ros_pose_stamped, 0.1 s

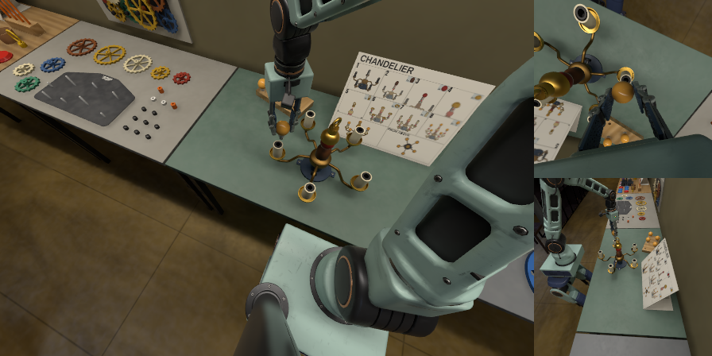R 351 281 229, 0 0 -100, -60 80 0, 42. Base. Camera -24 161 682, 40 18 -90, 42 -91 0
pose: {position: {x: 0.3510, y: 0.2811, z: 0.2294}, orientation: {x: -0.314, y: 0.949, z: 0.001, w: 0.000}}
gripper: {position: 0.0424}
base: {forward: 0.0000, left: 0.0000, turn_left: 0.000}

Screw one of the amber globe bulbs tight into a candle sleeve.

pose: {position: {x: 0.3375, y: 0.2793, z: 0.2314}, orientation: {x: -0.339, y: 0.941, z: 0.000, w: -0.004}}
gripper: {position: 0.0367}
base: {forward: 0.0001, left: 0.0000, turn_left: 0.000}
